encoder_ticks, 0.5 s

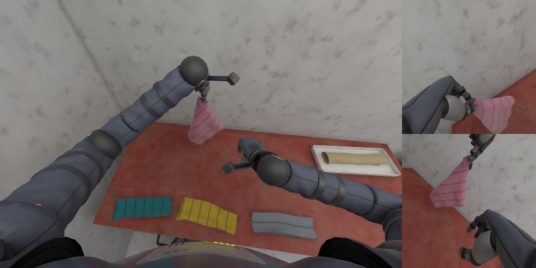R joints 27 49 -62 138 4 -84 70, 407 -152 1094, 14 0 -99, 99 5 14, 22, tips 15 21 124, 16 72 125, 6 44 74, -10 40 66, -22 39 59. L joints 56 9 -53 95 21 -93 48, 598 -13 1212, 7 0 -100, -99 13 -7, 0, tips 15 -41 125, 17 -55 126, 7 -45 63, -10 -43 56, -22 -42 50. Torso joints 934. Base. Head 0 54. Camera 123 -3 1636, 58 0 -81, 0 -100 0
2353,2609,1338,3616,2094,1088,2839,22,15,21,124,16,72,125,6,44,74,-10,40,66,-22,39,59,2688,2156,1446,3127,2283,993,2591,0,15,-41,125,17,-55,126,7,-45,63,-10,-43,56,-22,-42,50,934,0,0,2048,2048,2666

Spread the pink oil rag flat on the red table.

2353,2609,1338,3616,2094,1087,2839,22,15,21,124,15,72,125,6,44,75,-10,40,66,-21,39,59,2687,2157,1446,3129,2283,992,2591,0,18,-65,114,20,-32,115,7,-44,63,-10,-43,56,-21,-42,50,934,0,0,2024,2047,2666
